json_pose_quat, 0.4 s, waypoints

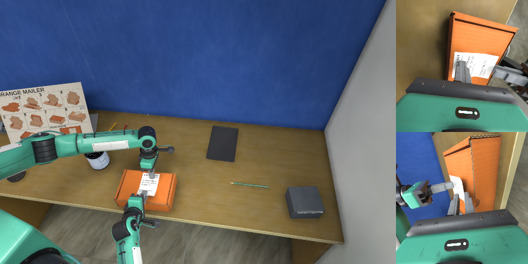R 484 -44 92, 83 26 -49, -47 -15 -87, 13. L 581 -21 84, -23 -6 -97, -93 -28 23, 0. Base. Camera 107 -496 1094, 58 29 -76, 41 -91 -4
{"right": {"position": [0.484, -0.044, 0.092], "rotation": [0.406, -0.698, 0.508, -0.300], "gripper": 0.013}, "left": {"position": [0.581, -0.021, 0.084], "rotation": [0.092, 0.797, -0.592, -0.075], "gripper": 0.000}, "base": [0.000, 0.000, 0.000]}

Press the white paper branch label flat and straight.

{"right": {"position": [0.435, -0.059, 0.090], "rotation": [0.438, -0.678, 0.494, -0.323]}, "left": {"position": [0.581, -0.021, 0.081], "rotation": [0.092, 0.797, -0.592, -0.074]}}
